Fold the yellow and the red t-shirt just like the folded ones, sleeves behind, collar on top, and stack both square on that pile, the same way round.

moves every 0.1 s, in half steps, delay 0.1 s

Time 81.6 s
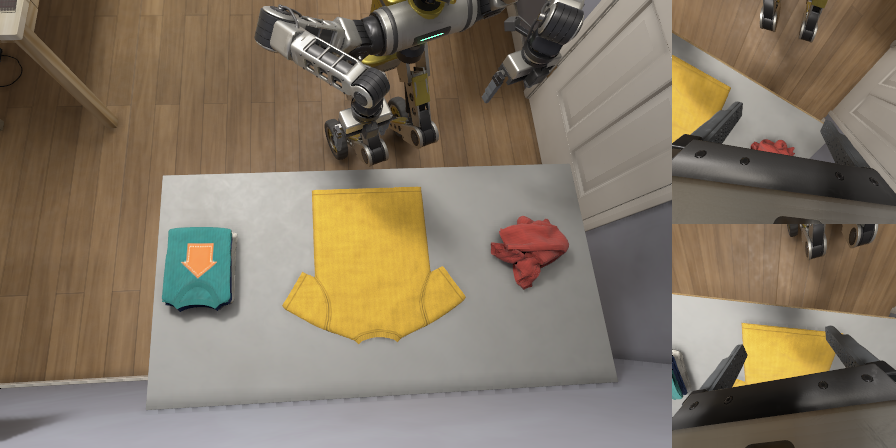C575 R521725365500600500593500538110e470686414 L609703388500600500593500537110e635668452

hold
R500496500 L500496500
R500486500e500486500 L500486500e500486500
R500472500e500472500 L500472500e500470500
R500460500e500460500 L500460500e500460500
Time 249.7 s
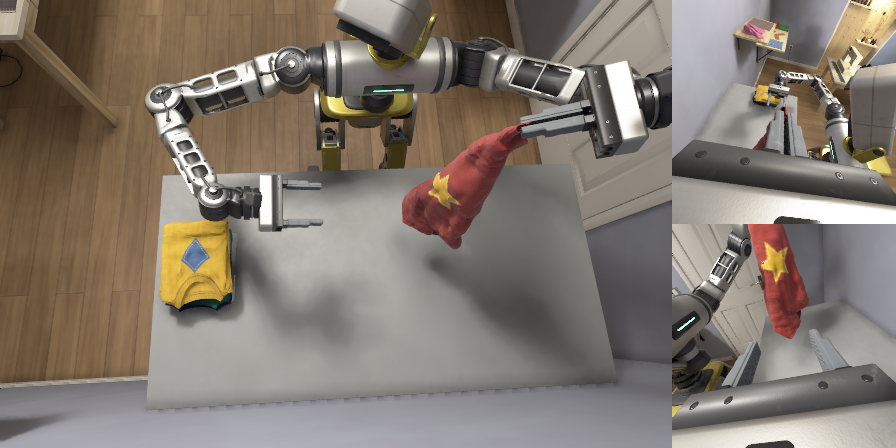C575 R496698313598517505505500400069e408702372 L566620316409542497497499600004e630657355

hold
L500500500496500498500
L501502502493500495500
L500502503491502492500
L500502503487504490500
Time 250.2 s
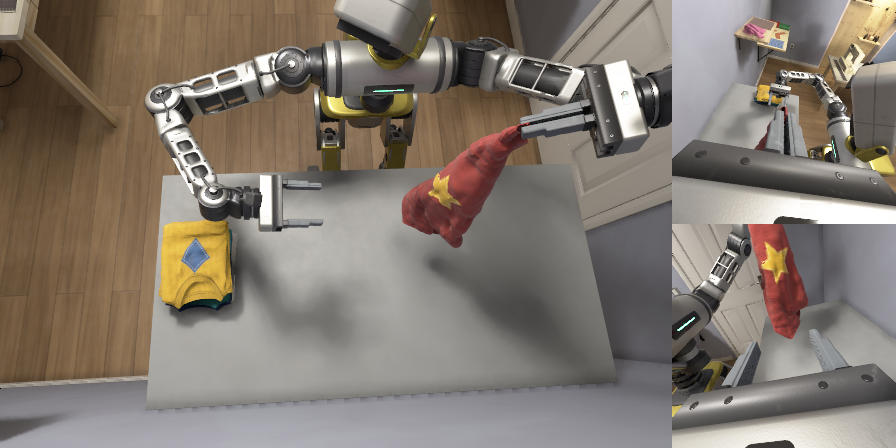C575 R496698313598517505505500400069e408702372 L566621316410544496497503600004e629656355

L500502503484504487500
L501502502483504486500
L501504502481504487500
L501504502481504487500
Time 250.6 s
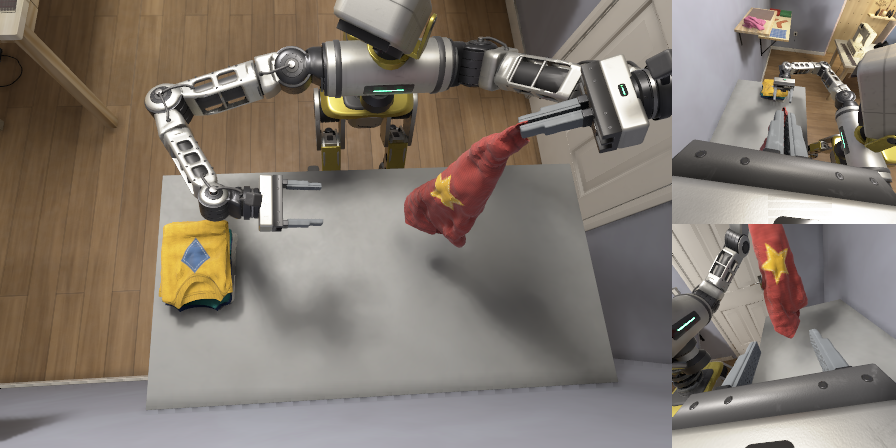C575 R496698313598517505505500400069e408702372 L566621317415552493501514599004e627654356

L501504502480504485500
L500502503481504484500
L500502503481504484500
L501502502481506487500
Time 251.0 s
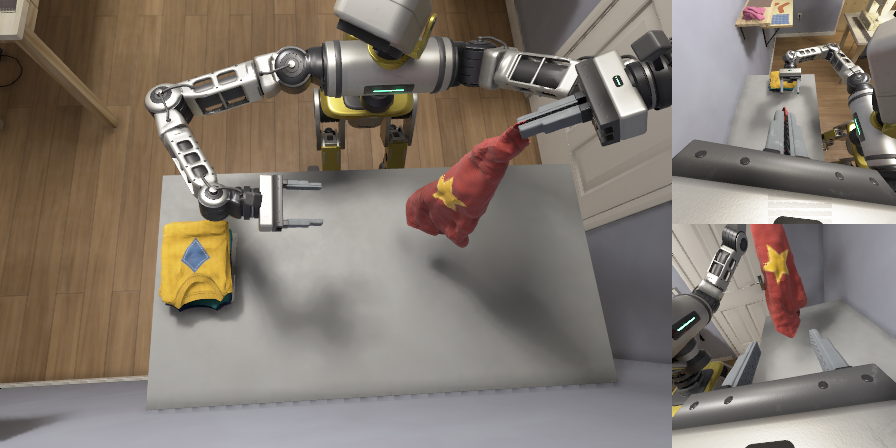C575 R496698313598517505505500400069e408702372 L566622317420559488506528596004e626651357

L503504500481506487500
L501502502480504485500
L498502501480504485500
L500502500480504485500
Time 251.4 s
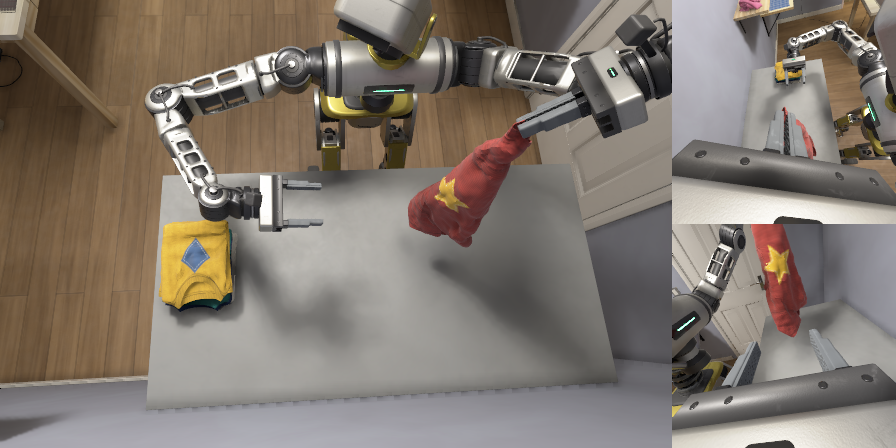C575 R496698313598517505505500400069e408702372 L567622317426565482513540591004e625649359

L502502499483504486500
L503502500483504486500
L501502502480504485500
L502502499480504485500
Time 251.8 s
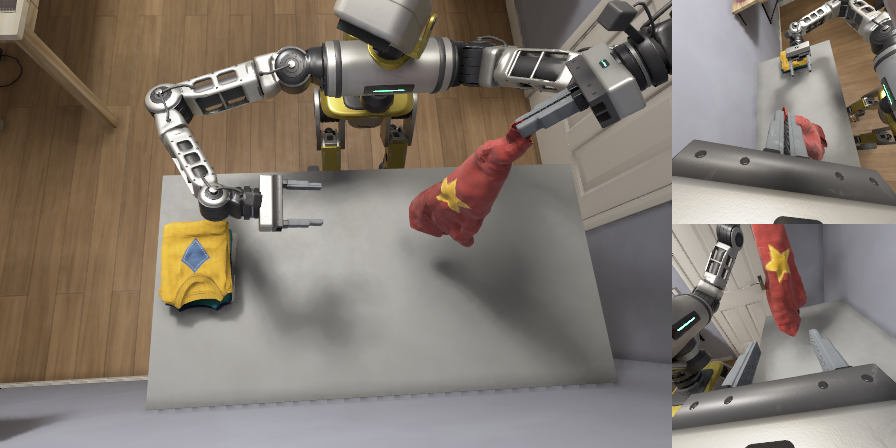C575 R496698313598517505505500400069e408702372 L567623317433570475520550584004e624648360

L502500499481504487500
L500500500483506486500
L500500500480504485500
L500500500480504485500
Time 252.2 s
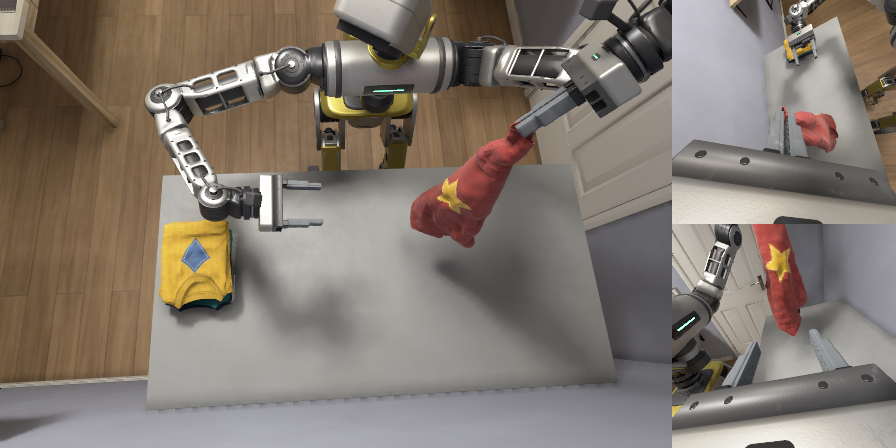C575 R496698313598517505505500400069e408702372 L567623317439572467529559576004e624646361

L502500499483506486500
L502500499484506484500
L500502500486508483500
L501500502487510482500
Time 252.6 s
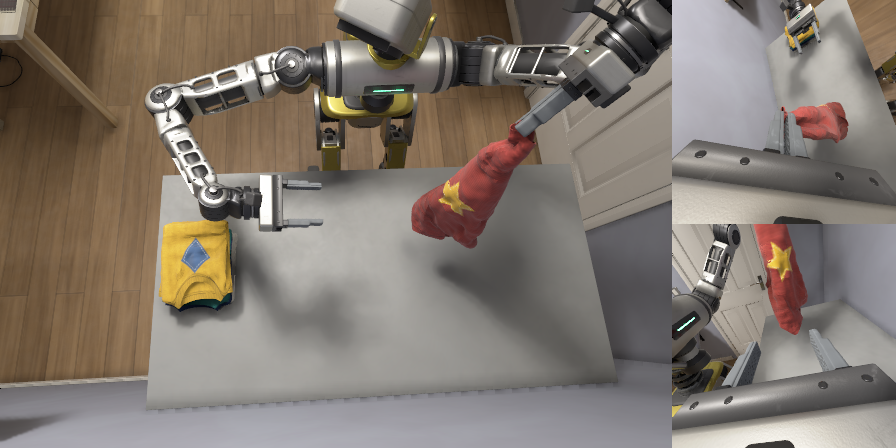C575 R496698313598517505505500400069e408702372 L567623317446574460538564566004e624645362

L501500502489510481500
L500502500489510481500
L500502500489510481500e492488509
L502500499489510481500
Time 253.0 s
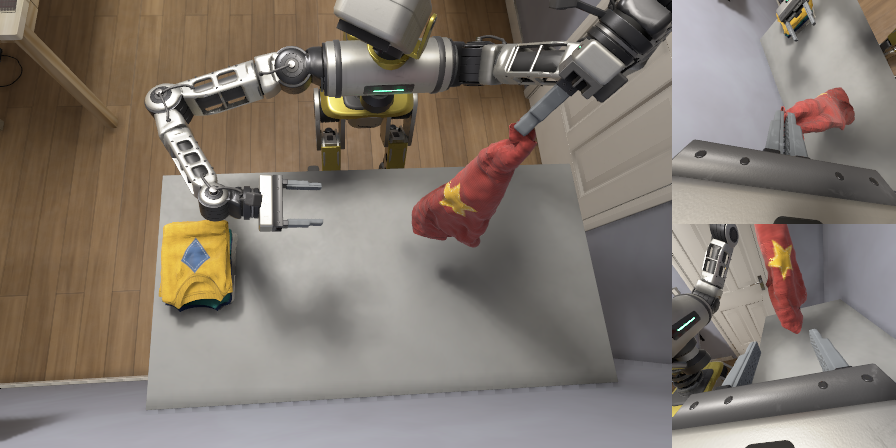C575 R496698313598517505505500400069e408702372 L567624317453578458552563558004e621643363

L501500502490512482500e493484516
L500500500490512482500
L500500500487510482500
L500500500489510481500
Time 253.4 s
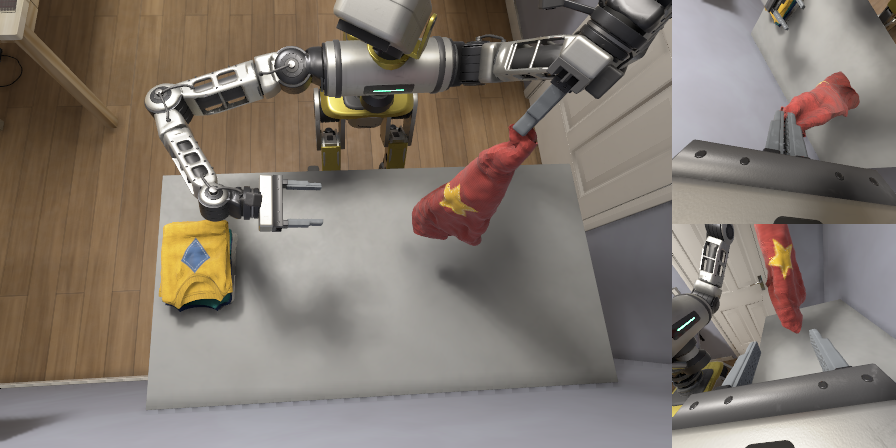C575 R496698313598517505505500400069e408702372 L567624317460580455565559548004e620641366

L500500500489510481500
L502500499489510481500
L502500499489510481500e495490512
L500500500490512482500
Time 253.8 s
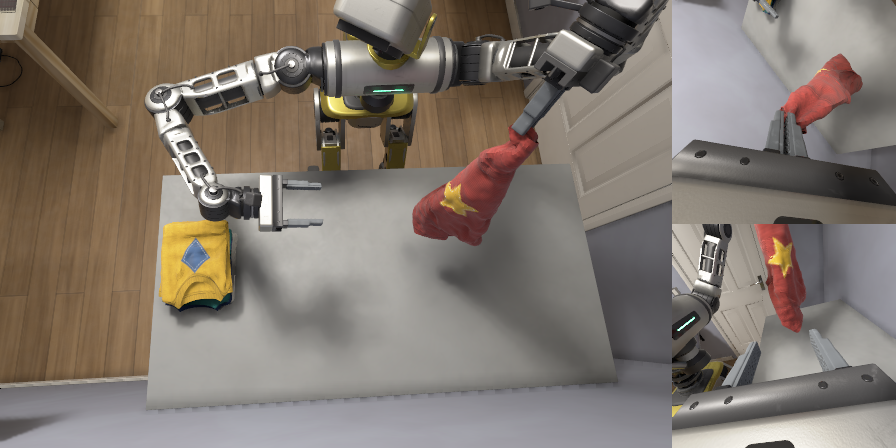C575 R496698313598517505505500400069e408702372 L568624317469581451576553538004e618639367

L498500501490512482500e494490515
L500500500489510481500
L502498499489510481500
L502500499489510481500
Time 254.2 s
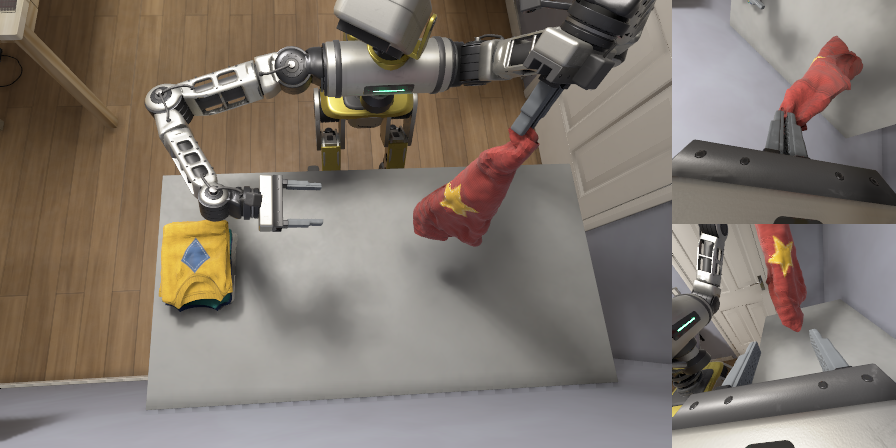C575 R496698313598517505505500400069e408702372 L568624317476581447585544528004e617637369

L500500500489510481500
L500498500489510481500
L499498498490512482500
L500500497490512482500
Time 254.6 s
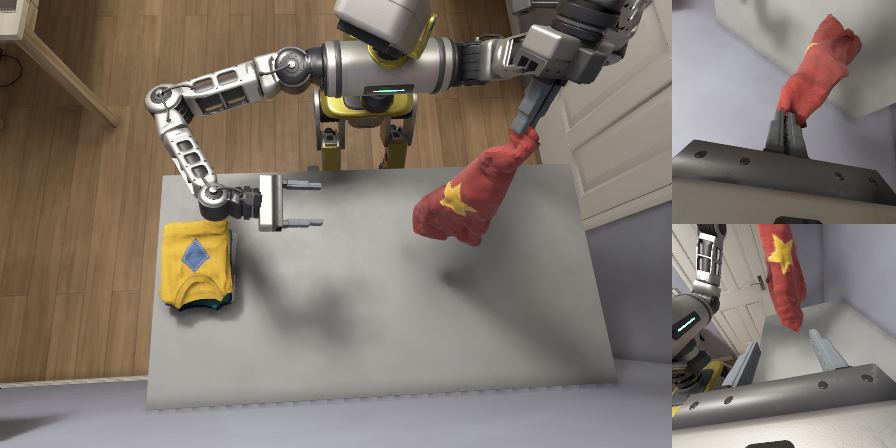C575 R496698313598517505505500400069e408702372 L568624317483580442593533518004e616637370

L499500498489510481500
L500498500489510481500
L500498500489510481500
L500498497490510482500
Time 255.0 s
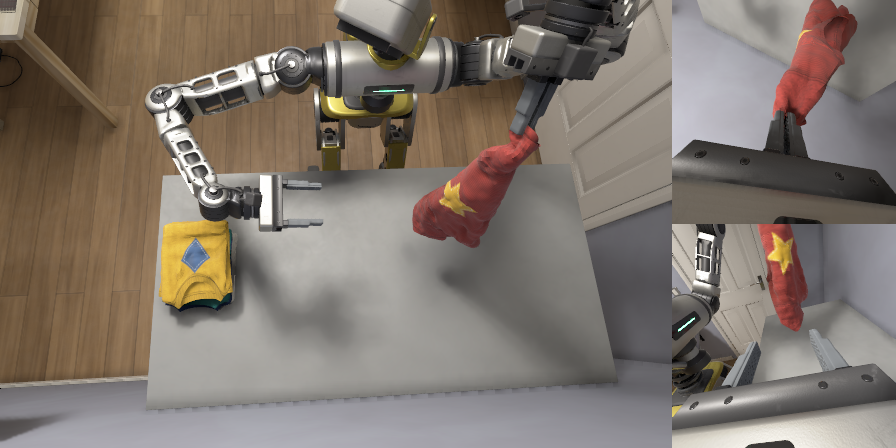C575 R496698313598517505505500400069e408702372 L567624316489577437597521508004e616636371

L499498498490510482500
L499498498490510482500
L499498498490510482500
L499498498490510485500
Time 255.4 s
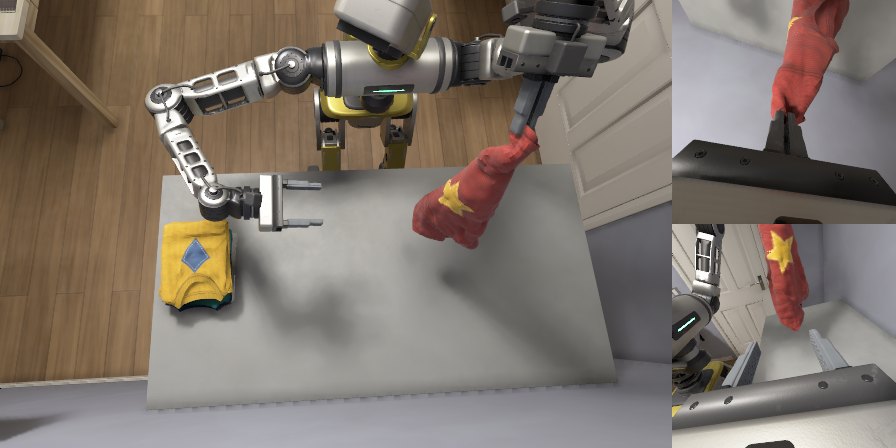C575 R496698313598517505505500400069e408702372 L567623316494573432600508500004e616636371

L499498498494506490500
L500500500496504493500
L500500500
hold
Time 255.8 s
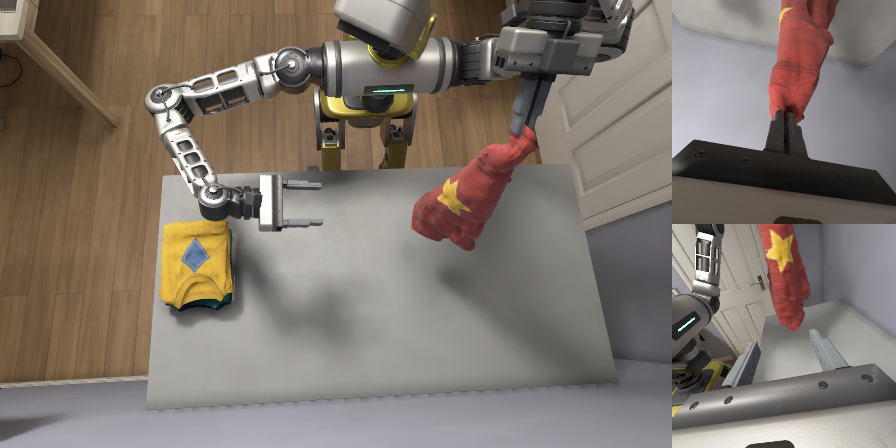C575 R496698313598517505505500400069e408702372 L567623316497571429600500496004e616636371

hold
hold
hold
hold
hold
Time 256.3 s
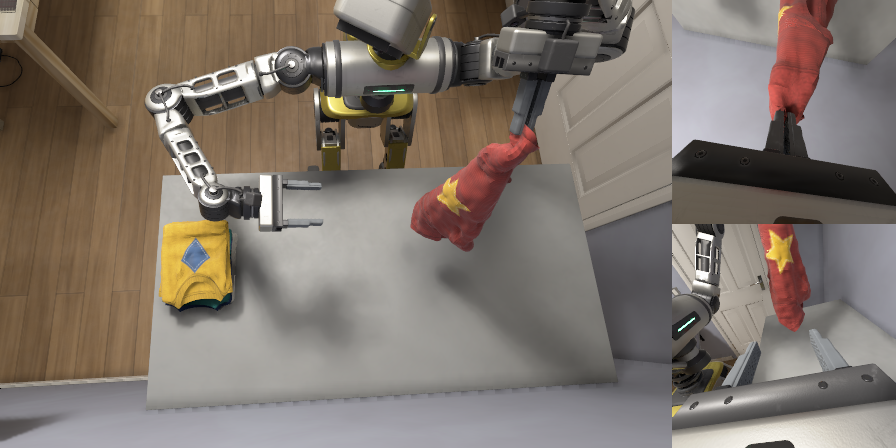C575 R496698313598517505505500400069e408702372 L567623316497571429600501496004e616636371

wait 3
L500500500498498501500
L500500500498492507500
L500498500497486513500
L500498500497484518500
L500498500497480521500
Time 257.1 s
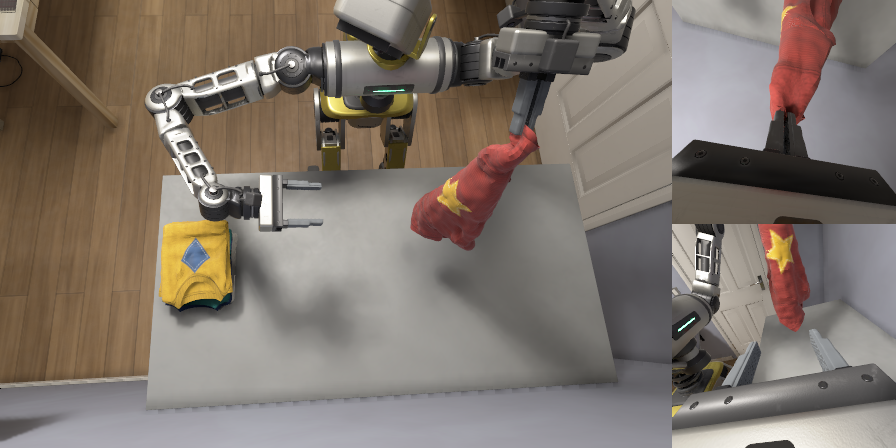C575 R496698313598517505505500400069e408702372 L567623316497570428600507503004e617636372

L502498499497476524500
L500498500497474524500
L500500500496476527500
L500500500496476527500
